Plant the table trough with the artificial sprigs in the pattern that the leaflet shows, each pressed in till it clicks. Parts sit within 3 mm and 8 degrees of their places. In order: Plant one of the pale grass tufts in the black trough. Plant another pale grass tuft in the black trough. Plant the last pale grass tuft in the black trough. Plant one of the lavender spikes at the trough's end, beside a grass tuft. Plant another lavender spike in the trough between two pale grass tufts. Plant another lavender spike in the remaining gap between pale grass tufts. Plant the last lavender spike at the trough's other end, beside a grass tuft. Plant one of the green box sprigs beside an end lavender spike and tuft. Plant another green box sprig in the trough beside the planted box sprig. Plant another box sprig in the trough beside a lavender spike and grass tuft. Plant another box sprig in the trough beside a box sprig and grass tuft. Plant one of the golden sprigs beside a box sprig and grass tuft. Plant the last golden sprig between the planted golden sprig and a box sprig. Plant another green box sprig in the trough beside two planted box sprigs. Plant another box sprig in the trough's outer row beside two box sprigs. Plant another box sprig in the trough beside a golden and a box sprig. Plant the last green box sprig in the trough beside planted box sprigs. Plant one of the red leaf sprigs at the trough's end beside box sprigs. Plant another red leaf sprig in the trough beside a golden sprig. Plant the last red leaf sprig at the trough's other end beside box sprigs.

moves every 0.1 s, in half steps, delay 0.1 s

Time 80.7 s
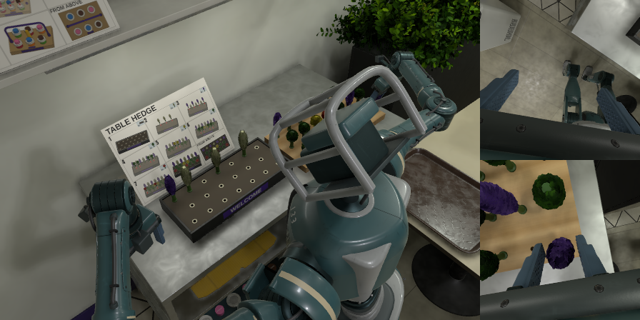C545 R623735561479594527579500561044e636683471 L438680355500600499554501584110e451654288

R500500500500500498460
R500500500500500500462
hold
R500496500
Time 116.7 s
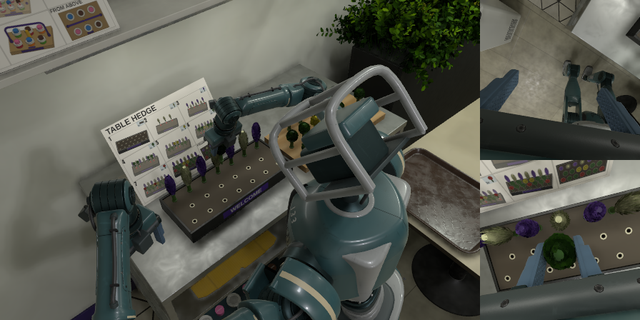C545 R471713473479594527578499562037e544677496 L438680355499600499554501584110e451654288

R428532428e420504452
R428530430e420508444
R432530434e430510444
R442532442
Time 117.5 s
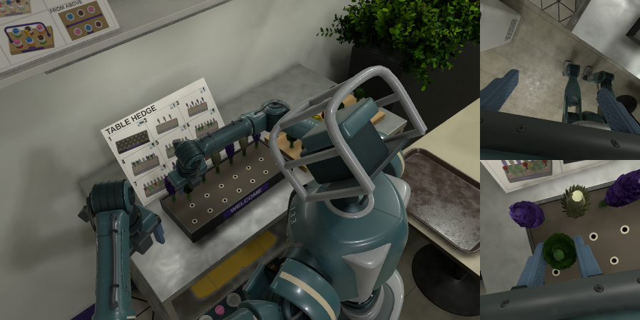C545 R445727449479594527578499562037e517682477 L438680355500600499554501584110e451654288

hold
hold
R500500500
R502500500
R508500498
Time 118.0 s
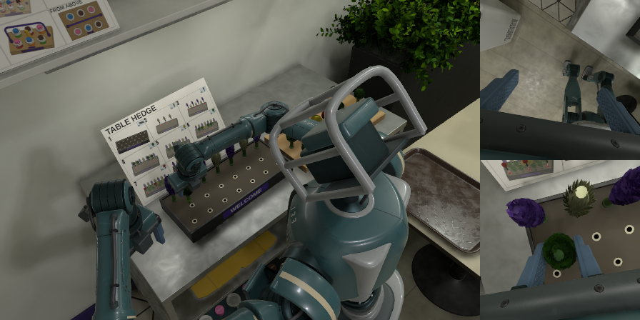C545 R445728448479594527578500563037e517683477 L438680355500600499554501584110e451654288

R512500496
R508504496
R502510500
R498516502
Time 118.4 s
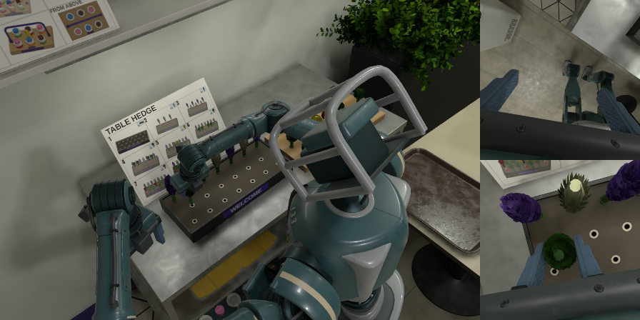C545 R447729448479594527578500563037e518684478 L438680355500600499554501584110e451654288

R498518504
R500512502
hold
hold
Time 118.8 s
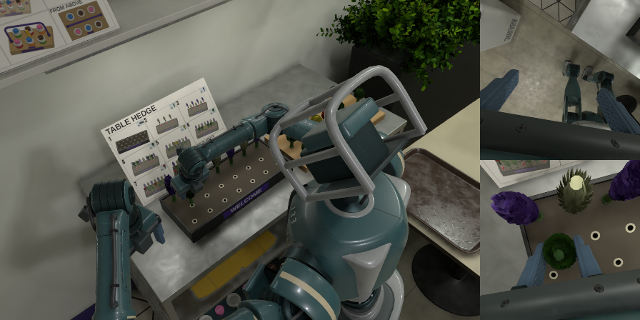C545 R447732448479594527578500563037e518685478 L438680355500600499554501584110e451654288

R500512500
R500524498
R500530498
R500528500
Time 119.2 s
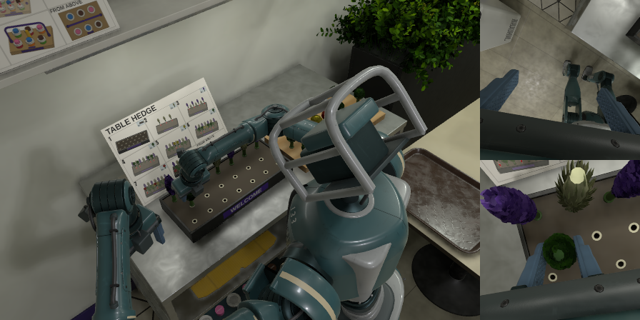C545 R447735448479594527578500563038e518686478 L438680355500600499554501584110e451654288

R502526500
R502522500
R502510500
R502498500
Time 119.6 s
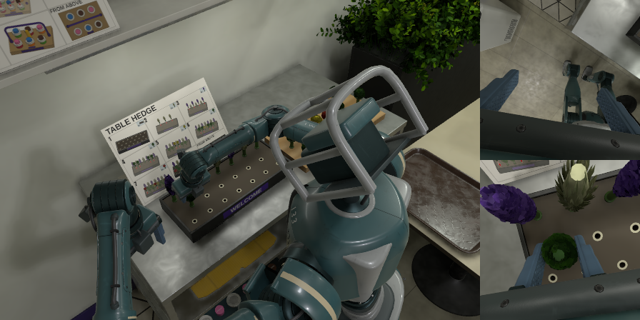C545 R446735448478594527578500562041e518687478 L438680355499600499554501584110e451654288

R502494500
hold
hold
hold
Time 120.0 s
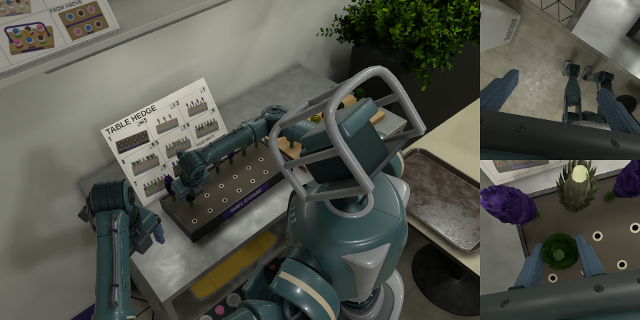C545 R446735448479594527578499563042e518687477 L437680355500600499554501584110e451654288

hold
R502494500500498500510
hold
R502494500500500502500
hold
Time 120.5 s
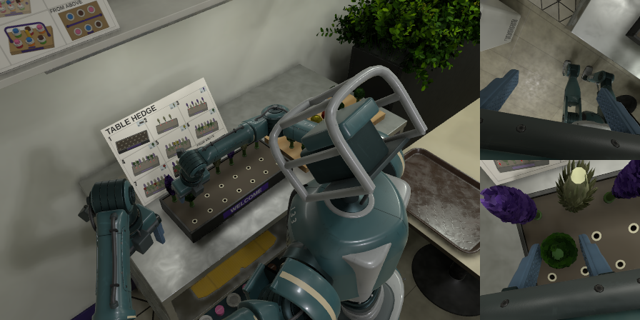C545 R447734448479594527578499563052e518687478 L438680355499600499554501584110e451654288

R500498500
R502484500e500486502
R506464504e500474504
R518444514
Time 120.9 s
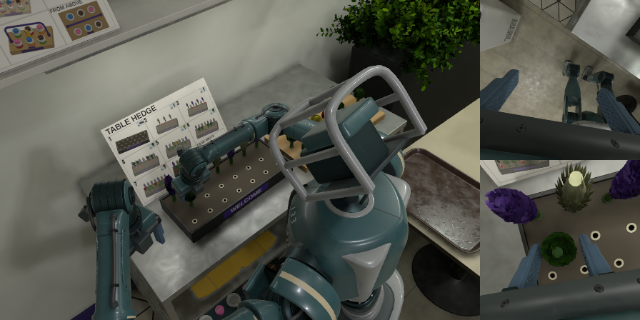C545 R447731448478594527578500563052e519684478 L438680355500600499554501584110e451654288

R534436526
R556450546
R576478558
R584496562
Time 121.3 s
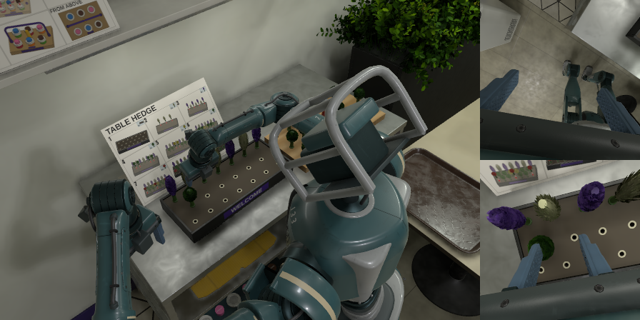C545 R456721455478594527578500563052e525680484 L438680355500600499554501584110e451654288

R588504564500502498500e590502554
R588508566e596500548
R588510566e600502540
R588510564e610504536
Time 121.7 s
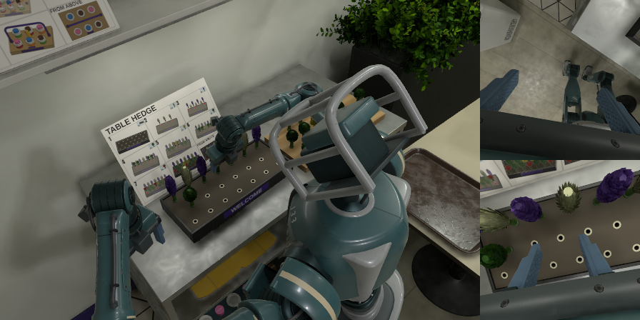C545 R475722469479594527578500563052e544681496 L438680355500600499554501584110e451654288

R588508564e612502526
R588506564e612498516
R586506564
R586508564500502498500
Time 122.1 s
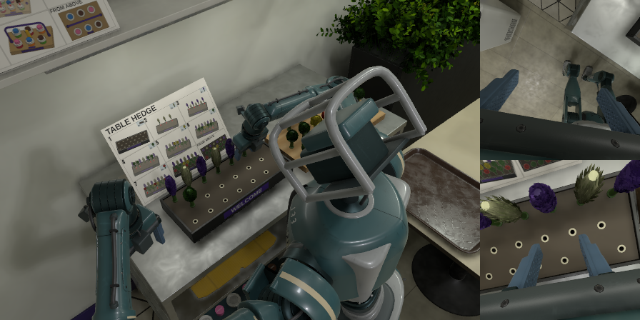C545 R497724485478594527578500563052e576681502 L438680355500600499554501584110e451654288

R586506564
R588508564
R588508566
R588508566500502500500
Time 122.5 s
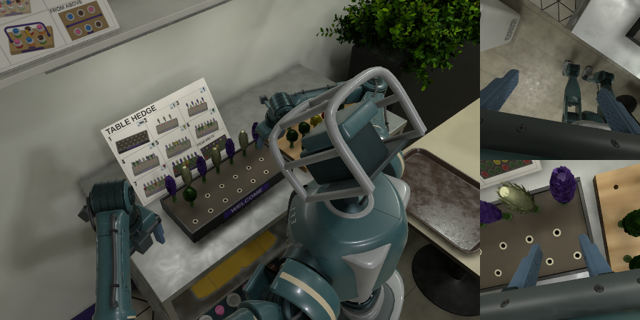C545 R514725497479594527578500562052e595680500 L438680355500600499554501584110e451654288

R586508564
R578508556
R566508548
R552508538
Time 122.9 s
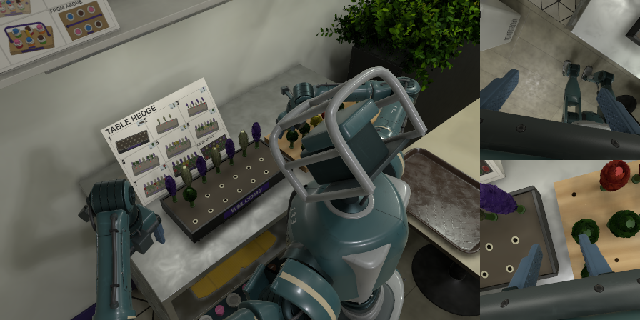C545 R533727511479594527579500561052e619677488 L438680355500600499554501584110e451654288

R536508526
R518506512
hold
hold
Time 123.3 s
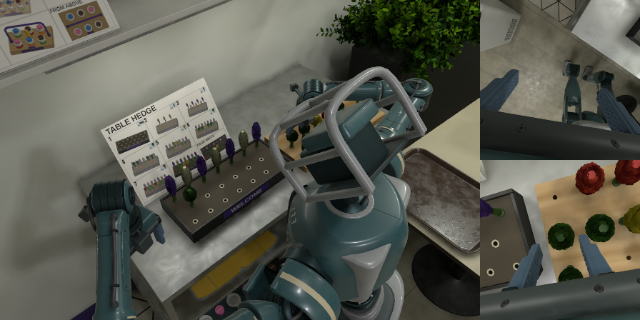C545 R538728514479594527579500561052e623676485 L438680355500600499554501584110e451654288

hold
R498516502
R498532504
R496544510
R492548512
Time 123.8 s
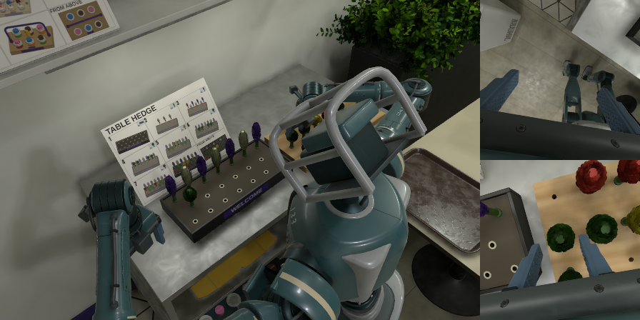C545 R537732515479594527579500561052e622676486 L438680355500600499554501584110e451654288

R492540510
R494530508
R496516504
hold
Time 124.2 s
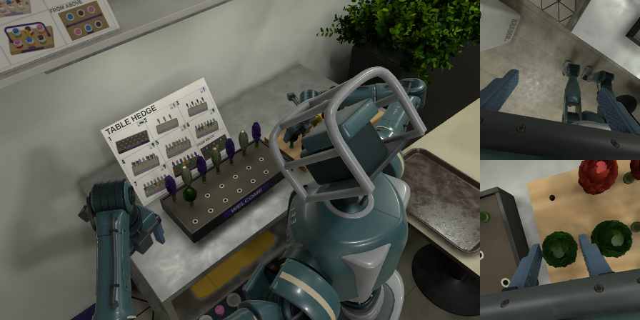C545 R536741517479594527579500561052e620677488 L438680355500600499554501584110e451654288

hold
hold
R500498500500500500460
R500498500500500500460
R500500500500500500460
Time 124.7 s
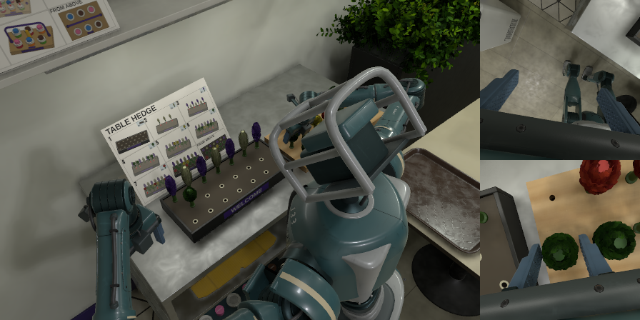C545 R536741517479594527579500561045e620677488 L438680355500600499554501584110e451654288

R500500500500500500490
R500500500500500500490
R500500500500500500490
R500500500500500500490
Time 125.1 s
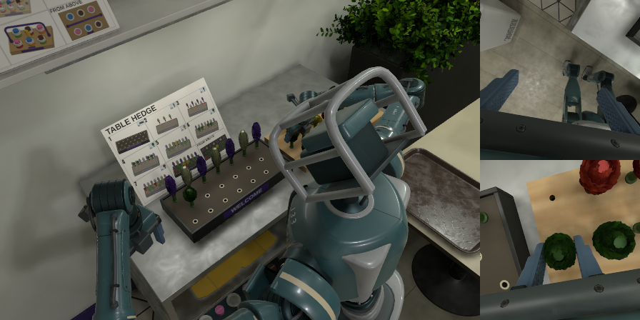C545 R536741517479594527579500561038e620677488 L438680355500600499554501584110e451654288

R500500500500500500490
R500490500
R500472500
R494452496
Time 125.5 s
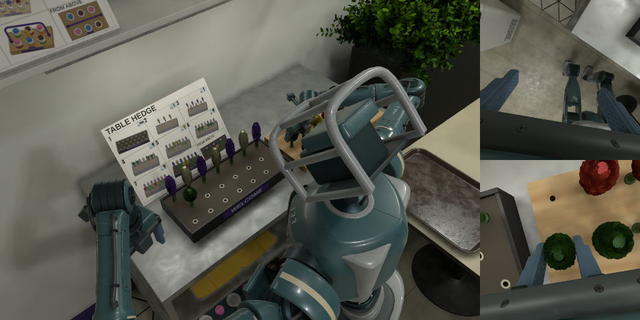C545 R536739517479594527579500561037e620677488 L438680355500600499554501584110e451654288

R484434488
R462438472
R436462452
R416482438e420514546
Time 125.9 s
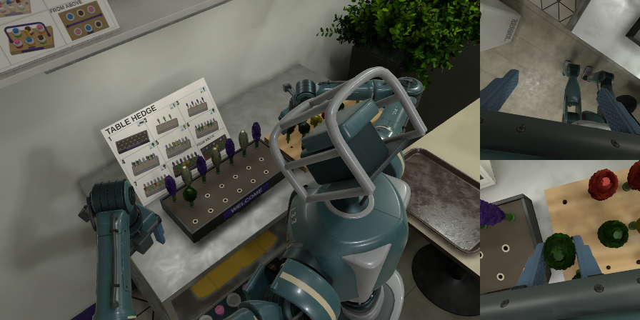C545 R528726511479594527579500561037e614678492 L438680355499600499554501584110e451654288

R412492432e408512546
R414496434500498500500e402506540
R412498432
R412498434
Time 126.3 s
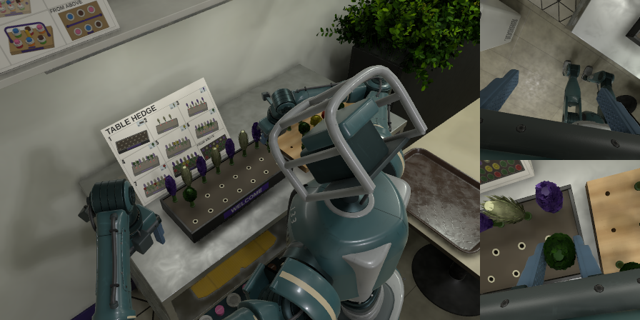C545 R508725496479594527579499562037e592680500 L438680355500600499554501584110e451654288

R414498434500498502500
R414496432
R414496432
R412496432
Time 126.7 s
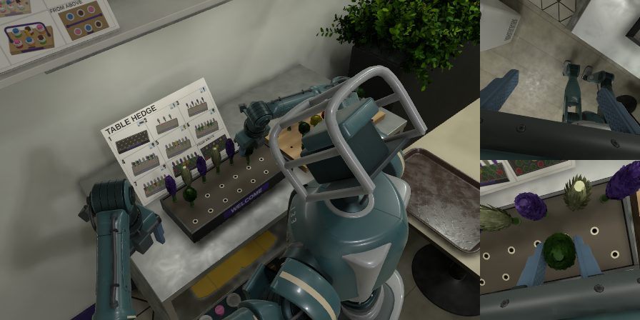C545 R492724484479594527578500562037e573682502 L438680355499600499554501584110e451654288

R412496432e384498476
R412496432500498500500e392494470
R414496432e398498462
R420500438e406498456
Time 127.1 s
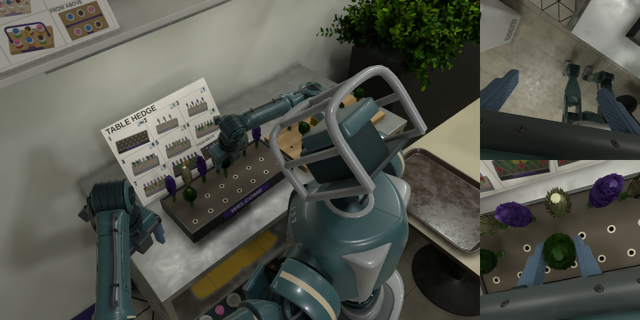C545 R470723467479594527578499563037e542682495 L438680355500600499554501584110e451654288

R426504442
R446512458500498502500
R472524480
R492526494
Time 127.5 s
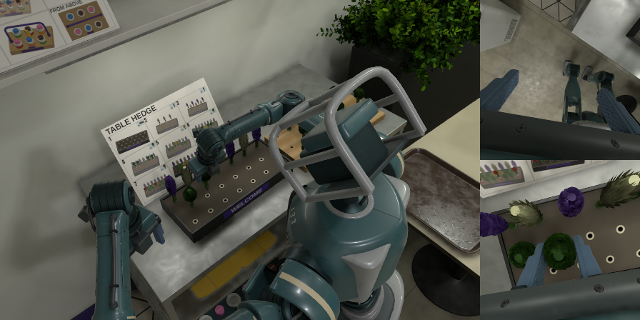C545 R458726458479594527577499563038e530683488 L438680355500600499554501584110e451654288

R500514500
hold
R500500500
hold
R500502498
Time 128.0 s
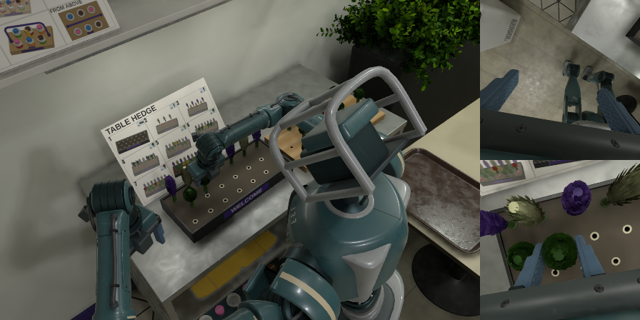C545 R458728458478594527577500564041e530684488 L438680355500600499554501584110e451654288

R504506496
R504512496
R500520502
R498520504
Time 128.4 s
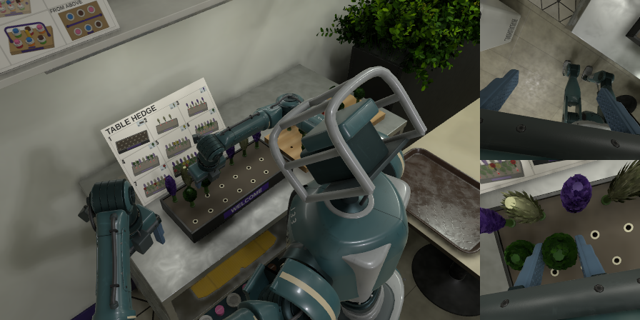C545 R459730457478594527577500564042e530685488 L438680355500600499554501584110e451654288

hold
R500502502
hold
hold
R500512500
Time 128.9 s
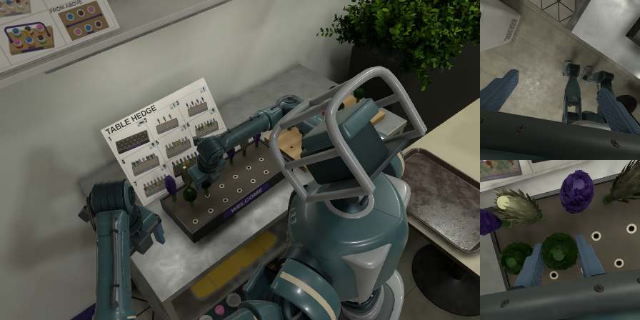C545 R459732458478594527577500564042e530686488 L438680355500600499554501584110e451654288

R500524498
R500530498
R500526500
R500526500
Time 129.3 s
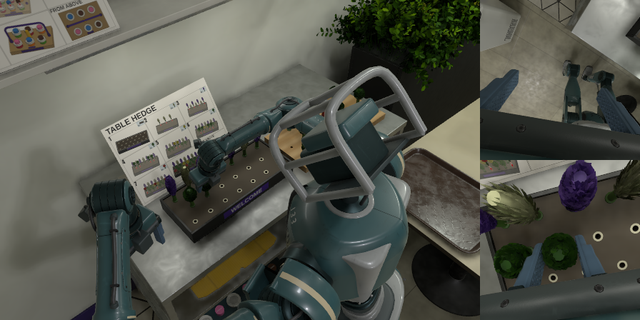C545 R459735458478594527577500563042e530688488 L438679355499600499554501584110e451654288

R500524500
R500510500
R500498500
R500494500
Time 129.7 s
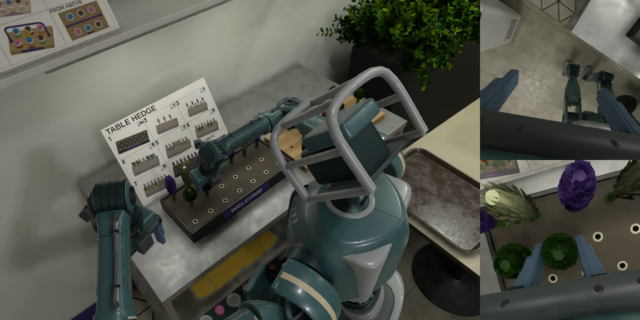C545 R459735458478594527577500563042e530688488 L438680355499600499554501584110e451654288

hold
hold
hold
R500494498498500498510
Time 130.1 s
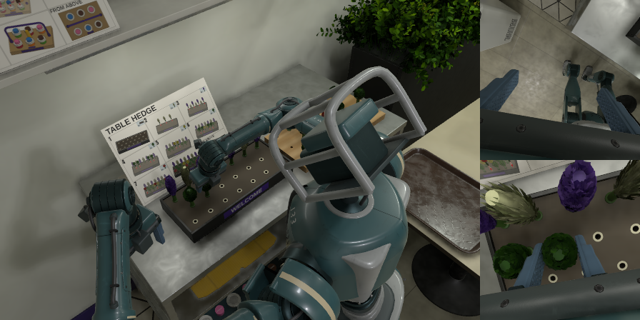C545 R459735458478594527577500563042e530688488 L438680355500600499554501584110e451654288

hold
hold
hold
R500500500
R502484502e498484500
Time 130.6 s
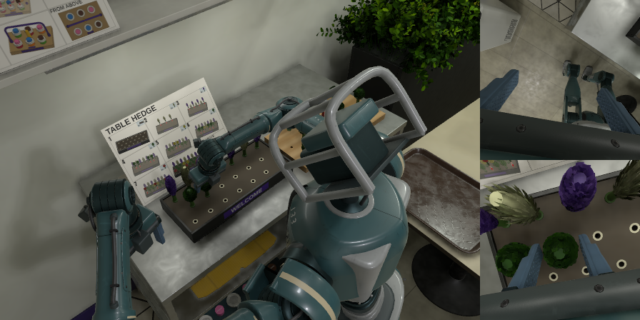C545 R459734458479594526577500563052e530688488 L438680355500600499554501584110e451654288

R506464504
R520446514
R534438526
R558454542
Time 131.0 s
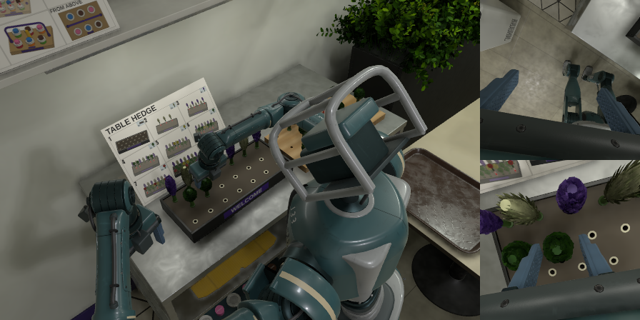C545 R461725460479594526577500564052e534682491 L438680355500600499554501584110e451654288

R578478556
R588496564500502500500
R590506564e608498538
R588508564e610496528
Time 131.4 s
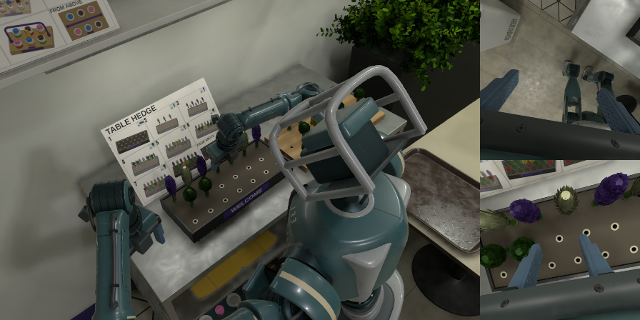C545 R478721472478594526578500563052e555681500 L438680355500600499554501584110e451654288

R586508562 Le498502502
R590508564
R590508564
R588506564502502498500
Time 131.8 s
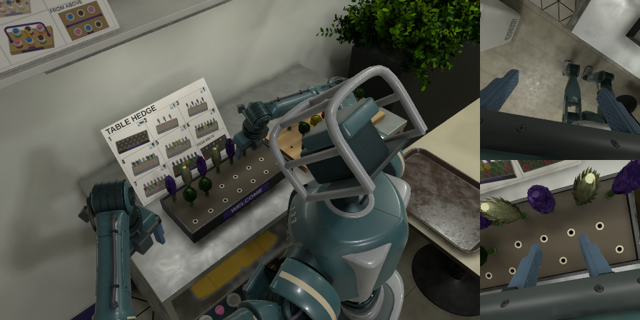C545 R498723485478594526578500563052e580682502 L438680355500600499554501584110e451654288

R590508564
R588508564
R588508564
R588506562
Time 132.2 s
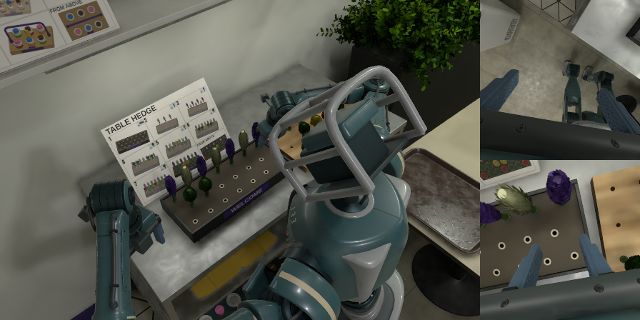C545 R517724499479594527578500562052e605679496 L438680355500600499554501584110e451654288

R590506564
R588508564500502500500
R588508564e574488448
R580508558e554494454
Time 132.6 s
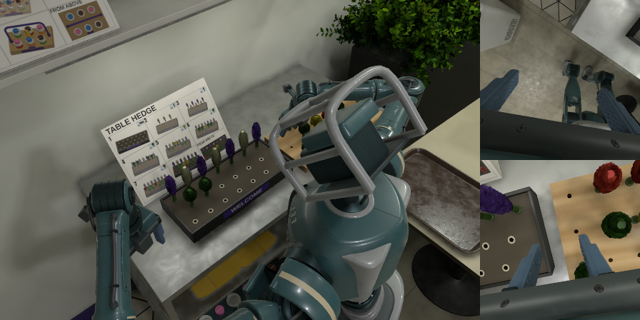C545 R537726513479594527579500562052e624675485 L438680355500600499554501584110e451654288

R568510548
R552512536
R534508526
R518504512
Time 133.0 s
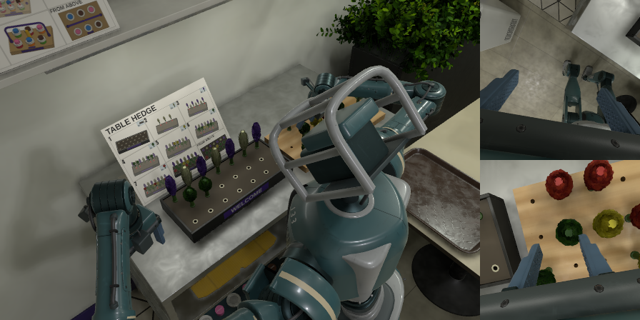C545 R549728522478594527579500562052e630674479 L438680355500600499554501584110e451654288

hold
R500500500
hold
hold
hold
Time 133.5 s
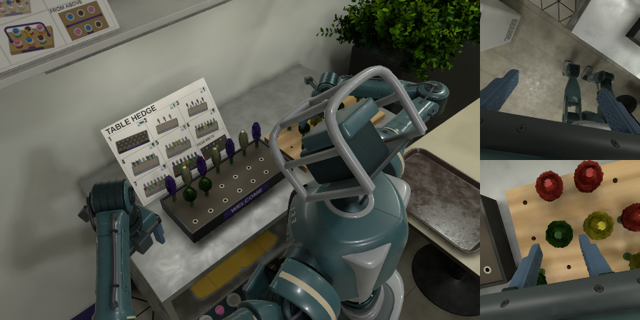C545 R551728523479594527579500562052e631674478 L438680355500600499554501584110e451654288

R496516504
R490532508
R488544512
R488548514
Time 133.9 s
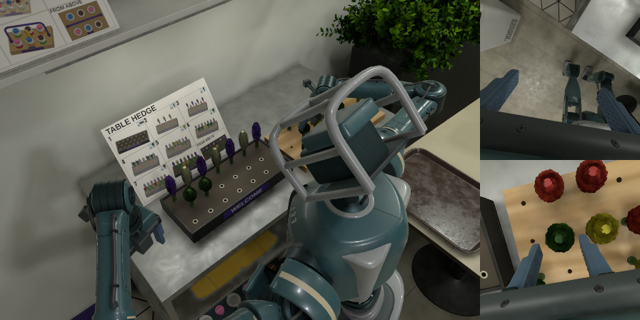C545 R550733525479594527579500562052e630674479 L438680355500600499554501584110e451654288

R492542510
R494528508
R498514504
hold
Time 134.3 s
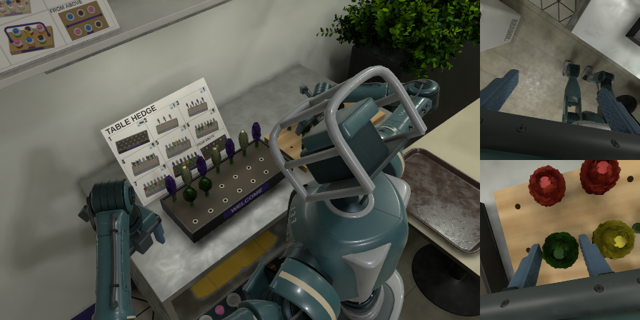C545 R548741527479594527579500562052e627675482 L438680355500600499554501584110e451654288

R500500500
hold
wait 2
R500500500500500498460
R500500500500500498460
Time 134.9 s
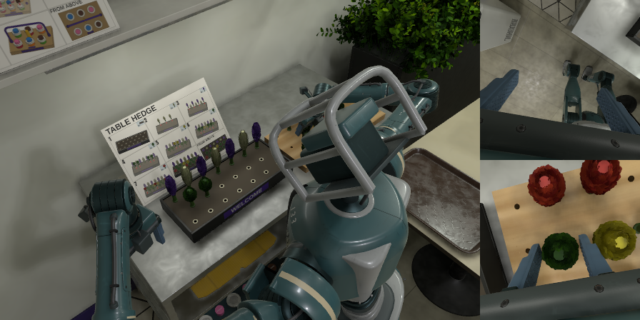C545 R548741527479594527579499562048e627675482 L438680355500600499554501584110e451654288

R500500500500500500460
R500500500500500500490
R502490500500500500490
R500474500500500500490
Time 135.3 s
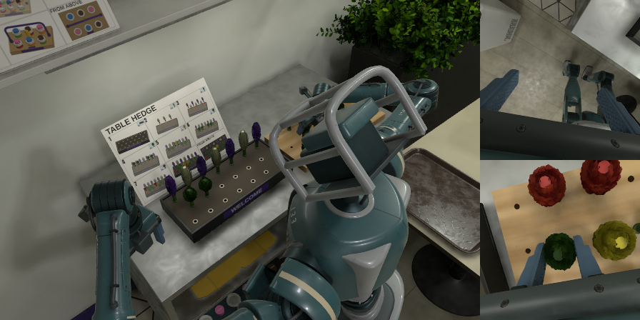C545 R548741527480594527579499562038e626675482 L438680355500600499554501584110e451654288

R496454498500500500490
R488438492500500500490
R468440478
R440458458
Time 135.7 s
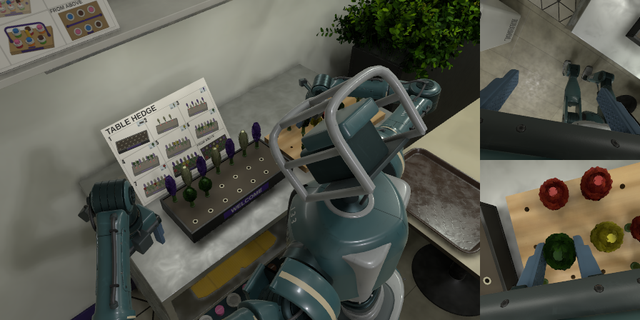C545 R545728524479594527579499562037e626675483 L438680355499600499554501584110e451654288

R424478446
R418490440
R418496440500498500500
R418496438
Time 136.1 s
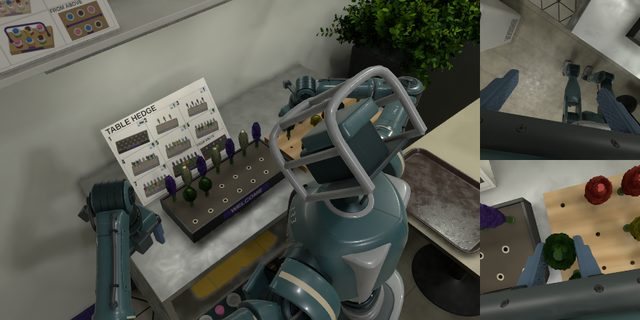C545 R530725514480594527579499562037e617677489 L438680355500600499554501584110e451654288

R418494438498498502500
R418494440e412508536
R416494440500498502500e404502532
R416496438
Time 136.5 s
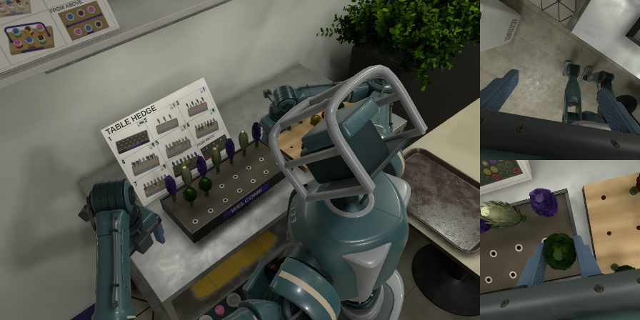C545 R512724501479594527578500563037e600680498 L438679355499600499554501584110e451654288

R424498442500498500500
R434502450
R452512464
R474526480
